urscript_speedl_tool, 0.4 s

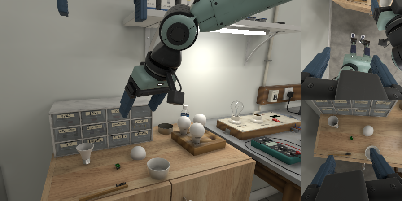R -28 133 448, -35 81 46, 80 0 61, 80. L -65 -61 272, 0 100 0, 93 0 36, 94. Camera 380, 0 25 97, 100 -1 0

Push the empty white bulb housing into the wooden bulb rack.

speedl(in_tool([0.056, -0.063, 0.201, 0.15, 0.51, -0.17]), a=5) # right
rq_move(38) # right
speedl(in_tool([0.000, 0.000, 0.000, 0.00, 0.00, 0.00]), a=5) # left
rq_move(0) # left
